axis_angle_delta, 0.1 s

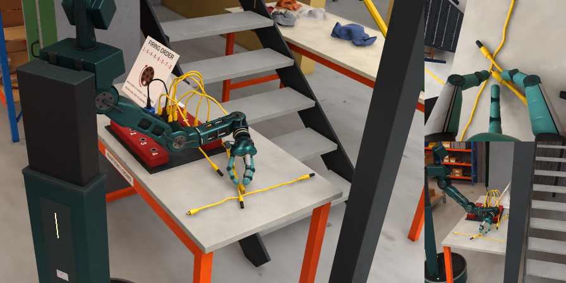R 333 -429 898, -56 -28 -78, 56 56 -61, 25, tips 0 -21 152, 18 10 153, -18 10 152. Base. Camera -1161 -924 1952, 80 34 -50, 42 -91 6

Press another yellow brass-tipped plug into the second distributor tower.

position: -0.5 -0.3 -1.1; rotation: 0.79 0.58 0.21 0.3; gripper: 2.5; thumb: 0.0 0.0 0.0; index: 0.0 0.1 0.0; middle: 0.0 0.1 0.0
base: 0.0 0.0 0.0
